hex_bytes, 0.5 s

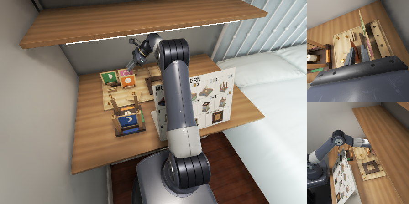R -152 503 642, -70 69 -19, -25 1 97, 20. Base. Camera 655, 0 80 60, 100 0 0

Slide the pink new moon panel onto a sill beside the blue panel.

75E9FF7A98547D27CED11800800800
